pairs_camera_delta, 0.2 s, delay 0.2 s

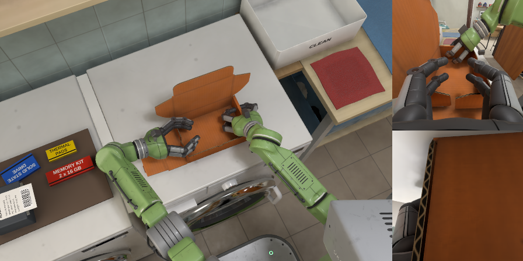R 129 -59 1376, -25 -38 89, -94 32 -13, 16, tips 18 -18 128, 18 15 126, -18 5 126, -18 -17 128. L -14 9 1279, 91 -28 30, 37 86 -34, 35, tips 18 26 146, 18 -26 146, -18 -27 147, -18 26 147. Base. Camera 1274, 0 -37 -93

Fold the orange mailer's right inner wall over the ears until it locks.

R: position x=+3 y=+12 z=+26 rotation rx=+2.3 ry=-1.4 rz=-0.8 grip=-2 thumb thumb_x=+0 thumb_y=+2 thumb_z=+0 index index_x=+0 index_y=+0 index_z=+0 middle middle_x=+0 middle_y=-3 middle_z=-2 ring ring_x=+0 ring_y=+11 ring_z=-4 | L: position x=+1 y=+3 z=+6 rotation rx=+0.1 ry=+0.6 rz=-0.1 grip=+1 index index_x=+0 index_y=-1 index_z=+0 middle middle_x=+0 middle_y=+0 middle_z=-1 ring ring_x=+0 ring_y=+2 ring_z=+0 | base forward=+0 left=+0 turn_left=+0.0
